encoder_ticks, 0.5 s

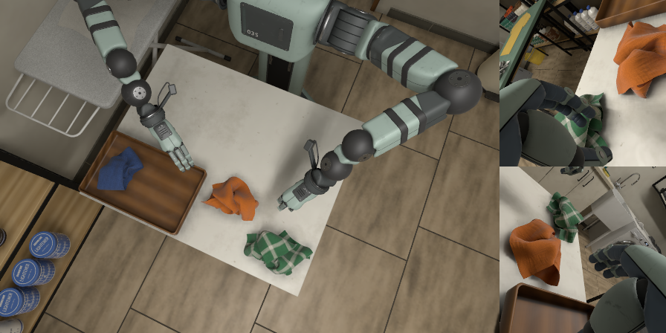R joints 113 50 67 113 31 -5 -82, 499 -93 153, 11 15 -98, 50 85 19, 81, tips 13 -21 98, 18 99 98, 4 100 99, -11 100 96. L joints 135 59 44 116 41 -2 -65, 493 241 143, -1 0 -100, -86 50 1, 32, tips 12 -17 105, 20 -61 106, 6 -62 106, -9 -34 55. Torso joints 709. Base. Camera 687 213 1065, -24 -12 -96, -42 91 -1
3332,2622,2806,3336,2404,1986,1117,81,13,-21,98,18,99,98,4,100,99,-11,100,96,3581,2720,2546,3365,2518,2021,1313,32,12,-17,105,20,-61,106,6,-62,106,-9,-34,55,709,0,0,2048

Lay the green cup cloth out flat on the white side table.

3332,2609,2822,3391,2398,2059,1198,81,12,-21,98,18,100,97,4,100,99,-10,99,97,3580,2720,2546,3364,2517,2021,1313,32,12,-17,104,20,-61,106,5,-61,105,-9,-34,55,709,0,0,2048
